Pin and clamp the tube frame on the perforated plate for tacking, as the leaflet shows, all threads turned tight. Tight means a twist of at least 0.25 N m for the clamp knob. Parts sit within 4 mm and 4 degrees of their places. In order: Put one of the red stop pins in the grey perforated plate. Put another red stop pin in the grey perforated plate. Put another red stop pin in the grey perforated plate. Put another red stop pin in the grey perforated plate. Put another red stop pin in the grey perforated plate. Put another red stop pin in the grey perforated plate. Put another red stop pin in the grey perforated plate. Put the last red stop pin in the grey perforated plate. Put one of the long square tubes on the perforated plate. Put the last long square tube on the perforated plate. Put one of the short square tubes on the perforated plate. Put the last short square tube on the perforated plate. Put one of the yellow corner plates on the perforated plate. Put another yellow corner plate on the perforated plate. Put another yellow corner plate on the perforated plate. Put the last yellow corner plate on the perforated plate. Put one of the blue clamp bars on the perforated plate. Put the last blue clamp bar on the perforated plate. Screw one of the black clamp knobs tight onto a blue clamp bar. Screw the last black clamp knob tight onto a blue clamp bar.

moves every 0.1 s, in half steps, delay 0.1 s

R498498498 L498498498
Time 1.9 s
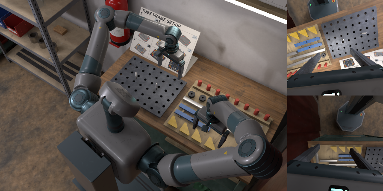C555 R568806413500600500427500569128e578694340 L531815516500600500427500569128e450744543

B499501503
B498502512
R496498500 L496498500 B496504523
B493505535
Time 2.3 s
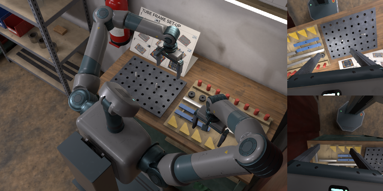C555 R567806416500600500425500566128e578695344 L526815518500600500425500566128e444744543

B491507546
B489509556
B488511563
B486511570
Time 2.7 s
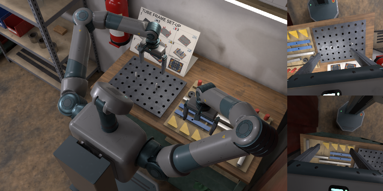C555 R555806431500600500416500553128e578694362 L499815526500600500416500554128e415744538

B485512576
B485512579
B485513580
B484512580
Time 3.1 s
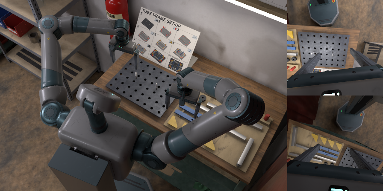C555 R536806451500600500406500533128e574694388 L460815530500600500406500533128e375744522

B484512578
B486511574
B487511568
B489510560
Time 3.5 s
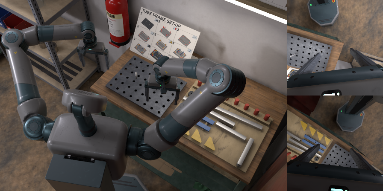C555 R513806464500600500401500512128e564694412 L421815525500600500401500512128e340744499

B490508551
B492506541
B494505530
B497503517
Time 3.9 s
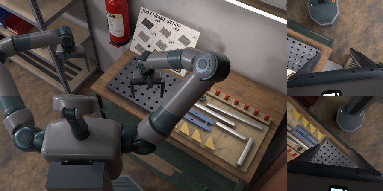C555 R499806469500600500400500499128e556694424 L400815518501600500400501499128e323744482

hold
hold
hold
hold
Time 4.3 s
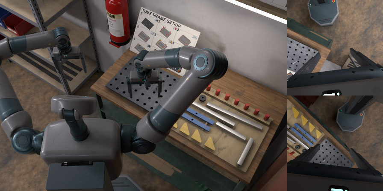C555 R498806470500600500400500498128e555694425 L399815518500600500400500498128e322744481

hold
hold
hold
hold
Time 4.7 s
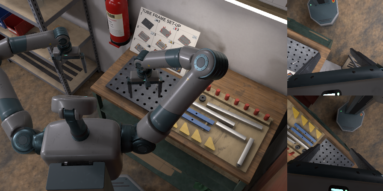C555 R498806470500600500400500498128e555694425 L399815518500600500400500498128e322744481

R518498498500502500460e526520501 L492498495
R539498496500506500460e561544492 L485498492
R577496496500514500460e607582475 L475498487
R609494498502520500460e622598449 L471498485
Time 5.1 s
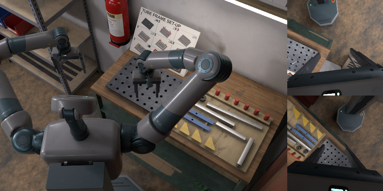C555 R503806470500600500400500501088e564701423 L397815517500600500400500498128e320745480

R641494497502528500460 L467498484
R659494497500534498486 L461498484
R667494496500538498500 L456498483
R669492496498540496500e574604405 L454498481
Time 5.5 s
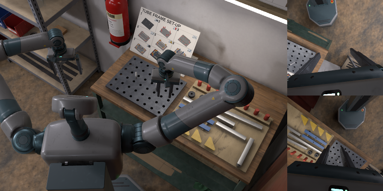C555 R529805470498600500402498519044e585721407 L391815515500600500400500498128e314745476

R669492496498540496500e556592411 L454500481
R671492496498540496500e535570419 L454498481
R672492494498540496500e522550428 L454500481
R668492494498538496500e509526439 L454498483
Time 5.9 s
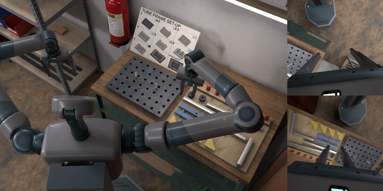C555 R557804470498600500409498541044e594737392 L383815512500600500400500498128e308747471

R652492492499532494500 L458500483
R629492494499524494500 L461500484
R593494496501516494500 L467500486
R559494496500510496500 L473498489
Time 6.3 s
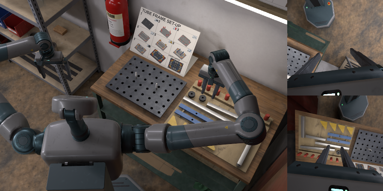C555 R580804469498600500416499555044e594739385 L377815509500600500400500498128e303748467

R531496495 L481498494
hold
R502496496500502498500
hold
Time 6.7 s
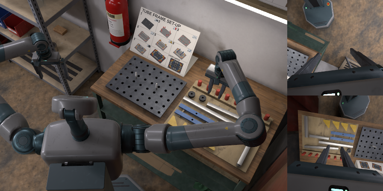C555 R584803469500600500418500557044e594739384 L375815509500600500400500498128e301749466

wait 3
L498498496
R496494496 L496498496
hold
L496498496
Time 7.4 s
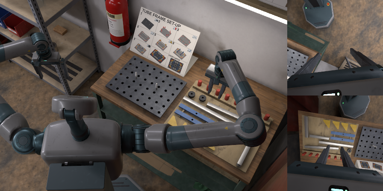C555 R584803469500600500418500557044e594738384 L375815509500600500400500498128e301749466

hold
hold
hold
R512504497500502500500
R528512497500508500500
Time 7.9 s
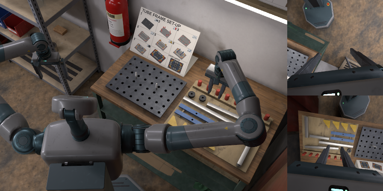C555 R584803469500600500418500557044e594738384 L375815509500600500400500498128e301749465

R557526498500516500500
R581538497500524500500
R607550497500532500500
R625558497500540498500
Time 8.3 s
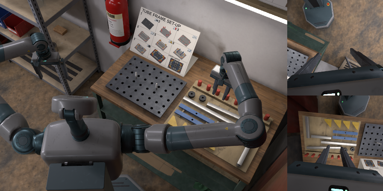C555 R594808469499600500424499565044e595741383 L374815508500600500400500498128e301749465

R633564496500546498500
R639564497500550498500
R639566495500552498500
R639564497500552498500
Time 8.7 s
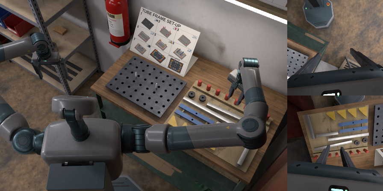C555 R616819469498600500444499583044e597746387 L375815508500600500400500498128e301749465

R639566495500550496500
R641566497500550496500
R639568497500548496500
R635570498500544496500
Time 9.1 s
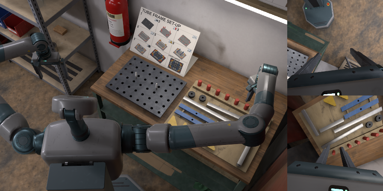C555 R640830468498600500471499596044e600757395 L375815508500600500400500498128e301749465

R619570497498532496500
R599568494498522496500
R571566493498514498500
R545562493
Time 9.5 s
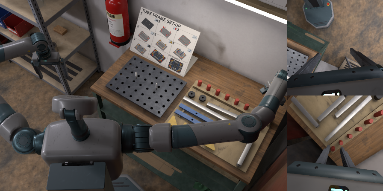C555 R660842468499600500488500599044e602779407 L375815509500600500400500498128e301749465

R521546496
hold
hold
R498498496
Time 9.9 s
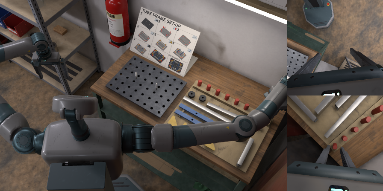C555 R665849468499600500491500600044e602786411 L375815509500600500400500498128e301749465

hold
hold
R498514498
R498530496e500502502
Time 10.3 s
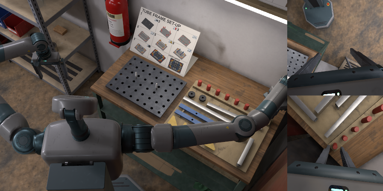C555 R665850468500600500491500600044e602786411 L375815509500600500400500498128e301749465

R496548496e500506502
R498552496e498512502
R496542496e498516502 Le504496502
R496524498e498514504
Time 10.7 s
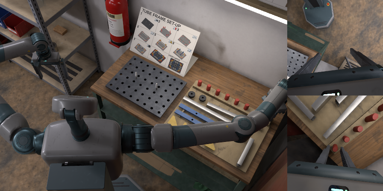C555 R665859468500600500491500600044e602787411 L374815508500600500400500498128e301749465

R496508496e500508504
R496502496500500500460e498506504
R496498498500500500460e498506504
R496498498502500500473e500504502
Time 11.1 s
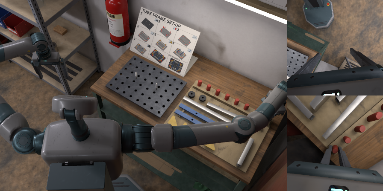C555 R665860468500600500491500600023e601788411 L375815508500600500400500498128e301748465

hold
R496494498
R496482498
R496462498
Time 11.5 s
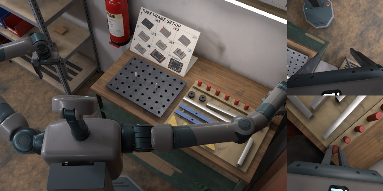C555 R665860468499600500491500600023e601788411 L375815509500600500400500498128e301748465

R496430498500498498500
R492404499500496498500
R473392509500492500500
R447394523500488500500
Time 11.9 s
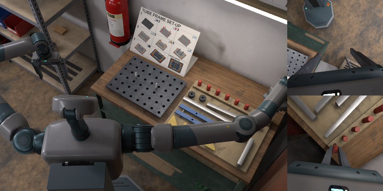C555 R664846469500600500489500599023e602783410 L375815508500600500400500498128e301748465

R413416543500482500500
R385440558500480500500
R364468570500476502500
R355484575502476502500
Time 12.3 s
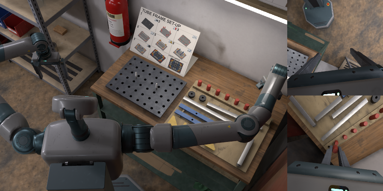C555 R648835478501600499478501597023e602776406 L374815508500600500400500498128e301748465

R353494577502474502500
R353498577502472502500
R353500577500472502500
R353498579500470502500
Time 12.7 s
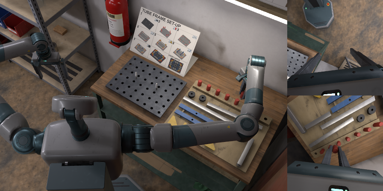C555 R624835491501600500462501593023e602782410 L375815509500600500400500498128e301748465

R355498579500470502500e479576582
R355496581502470502500e477550588
R355496579502472502500e477522584
R355496579502472502500e474506590
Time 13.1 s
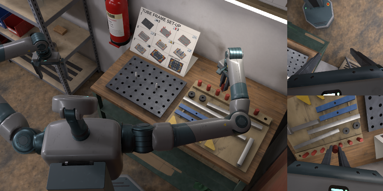C555 R599835505500600500447500585023e599792424 L375815509500600500400500498128e301748465

R355496577500472500500e470500591
R357496579500470500500e466492595
R357496579502472502500e459492602
R357496579502472502500e453488606
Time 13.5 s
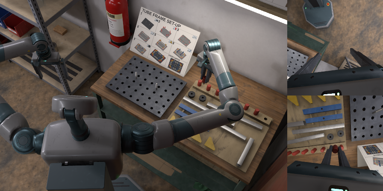C555 R575835519500600500433501575023e593792440 L374815509500600500400500498128e301748465

R357500577502474502500e449486601
R359508576500474500500e441494602
R372530569500478500500e440506592
R389554559500480500500e441528578
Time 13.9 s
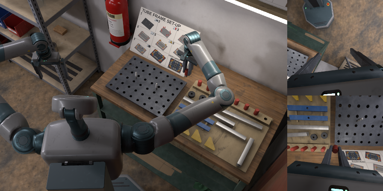C555 R552837533500600499423501564023e584790457 L374815509500600500400500498128e301748465

R423576540502484500500e458534550
R453584521502488500500e473542525
R481568506502492500500e489530507
R494546499
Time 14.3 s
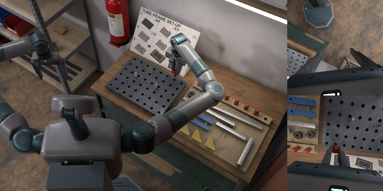C555 R542850538500600500418501558023e579796463 L374815509500600500400500498128e301748465

R498522498
hold
hold
hold
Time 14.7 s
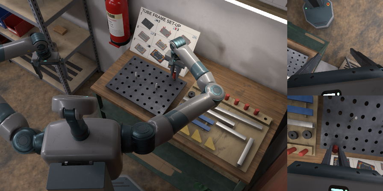C555 R541854538500600500418500557023e579797462 L374815509500600500400500498128e301748465

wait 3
R500496498
hold
hold
R500496498
R502496500
hold
R502498500
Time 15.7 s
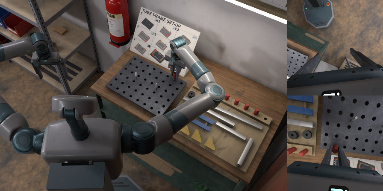C555 R542854539500600500418500557023e579797462 L374815509500600500400500498128e301748465

R500502498
R498508498
R498510498
R498512498
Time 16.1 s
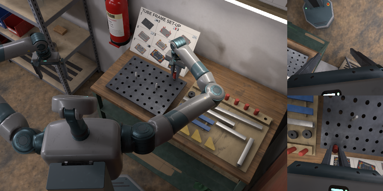C555 R542855539500600500418500557023e579798462 L374815509500600500400500498128e301748465

R498512498
R498512498
R500510498
R500510498
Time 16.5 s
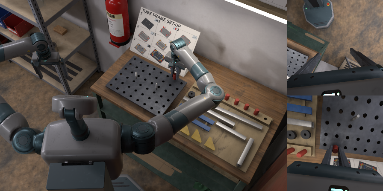C555 R542857539500600500418500557023e579799462 L374815509500600500400500498128e301748465

R500510498
R498510498
R498508498
hold
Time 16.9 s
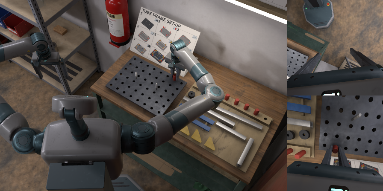C555 R542860539500600500418500557023e579800462 L374815509500600500400500498128e301748465

hold
hold
R500498498500500500512
hold
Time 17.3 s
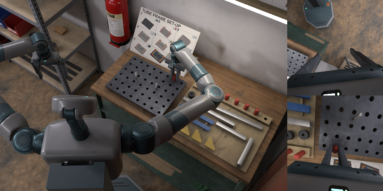C555 R542860539500600500418500557024e579800462 L374815509500600500400500498128e301748465

hold
hold
R498490498
R498474498
R500454496
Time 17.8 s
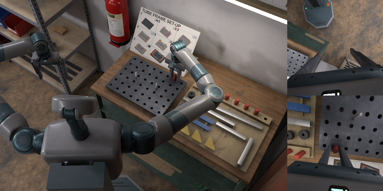C555 R542860539500600500418500557035e579799462 L374815509500600500400500498128e301748465

R505430492500502500500
R522420484500506500509
R554424468500510500500
R590442449500514500500
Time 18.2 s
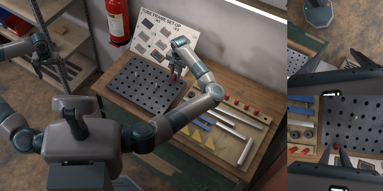C555 R544849538500600500419500558044e581794460 L374815509500600500400500498128e301748465

R618464430500518500500
R635480420500522500500
R644490417500524500500
R646496415500526500500
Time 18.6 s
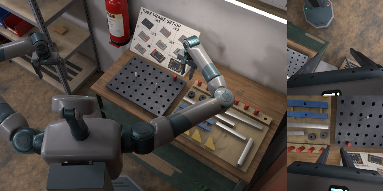C555 R564843526500600500426500567044e591790444 L374815508500600500400500498128e301748465

R646498415500526500500
R646498415500526500500
R644496417500528500500
R646496415498528500500
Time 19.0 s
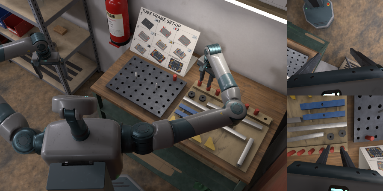C555 R589843512500600501437499577044e599786426 L375815508500600500400500498128e301748465

R644496415498528500500
R644498415500526498500
R644498415500526498500
R644496415500526498500
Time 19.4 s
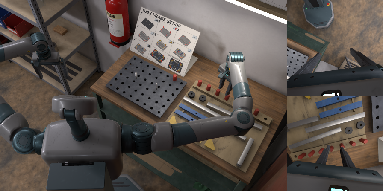C555 R614843498499600500450499587044e602781413 L375815509500600500400500498128e301748465

R644496415500526498500
R641500419500524498500
R635510422500520498500
R614522434500518498500
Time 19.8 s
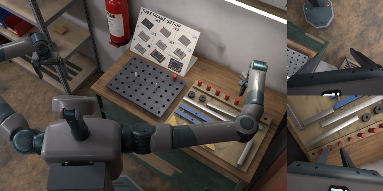C555 R639843484499600500464499593044e602779407 L375815508500600500400500498128e301748465

R581532452500512498500
R547534471498508498500
R520524486
hold
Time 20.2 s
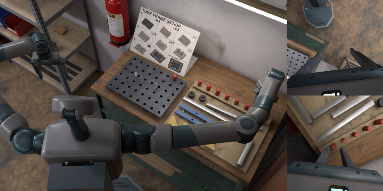C555 R653849477499600500470499596044e602780408 L375815508500600500400500498128e301748465

hold
hold
hold
hold
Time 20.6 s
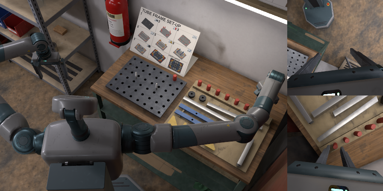C555 R653849476500600500471500596044e602780408 L375815508500600500400500498128e301748465

hold
R496498500
hold
hold
hold
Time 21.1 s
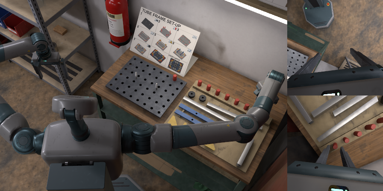C555 R653850476500600500471500596044e602780408 L375815509500600500400500498128e301748465

R496514498
R496530498
R496548498
R498552498
R498542498
